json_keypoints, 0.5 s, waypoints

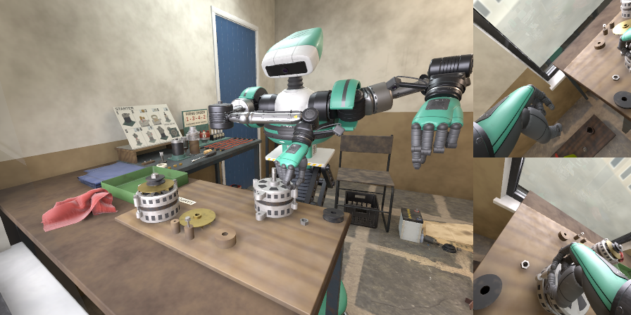R 409 136 101, -2 2 -100, 96 -27 -3, 2, tips 17 34 106, 19 57 108, 6 45 63, -10 43 56, -22 42 51. L 399 417 221, 0 1 -100, -98 21 0, 19, tips 15 -23 124, 15 -71 125, 6 -44 74, -10 -40 66, -21 -39 60. Base. Camera 1018 360 371, -79 -56 -25, -57 82 -5
{"right": {"points": [411.5, 133.9, 220.7, 398.5, 139.2, 101.1, 419.4, 133.3, 100.5], "thumb": [17.4, 34.3, 106.2], "index": [19.1, 56.9, 107.5], "middle": [6.4, 45.1, 63.2], "ring": [-9.9, 42.8, 56.2], "little": [-22.2, 42.1, 51.4]}, "left": {"points": [399.2, 415.6, 340.8, 380.3, 420.5, 220.8, 418.4, 412.5, 220.8], "thumb": [15.1, -23.2, 124.0], "index": [15.2, -70.6, 125.4], "middle": [5.9, -43.6, 74.0], "ring": [-9.9, -39.6, 66.0], "little": [-20.9, -38.7, 59.9]}, "base": [0.0, 0.0, 0.000]}

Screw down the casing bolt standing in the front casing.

{"right": {"points": [411.7, 134.0, 219.3, 396.7, 139.2, 99.7, 421.2, 132.2, 99.0], "thumb": [18.1, 31.2, 105.9], "index": [22.8, 59.6, 107.2], "middle": [6.4, 45.2, 63.1], "ring": [-10.0, 43.1, 56.6], "little": [-21.9, 42.1, 51.4]}, "left": {"points": [399.4, 415.5, 340.8, 380.2, 420.5, 220.8, 418.6, 412.4, 220.8], "thumb": [14.9, -22.8, 124.3], "index": [15.0, -70.8, 125.3], "middle": [5.8, -43.5, 73.9], "ring": [-10.0, -40.0, 65.4], "little": [-20.6, -38.6, 59.8]}, "base": [0.1, -0.1, 0.000]}
